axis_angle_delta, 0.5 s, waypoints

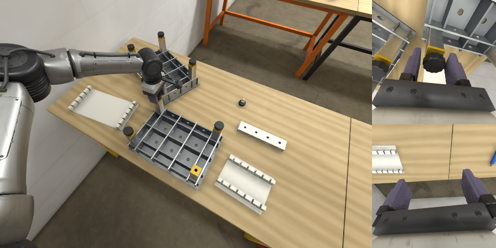R 480 -450 310, 0 0 -100, 0 -100 0, 94. L 586 316 162, 0 0 -100, -100 1 0, 46. Base. Head 23 60. Camera 221 26 705, 46 19 -87, 39 -92 0

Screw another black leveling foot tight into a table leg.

right position: 0.0 0.0 0.0
left position: -0.1 0.1 0.0; rotation: 0.00 -0.01 1.00 63.0
base: 0.0 0.0 0.0
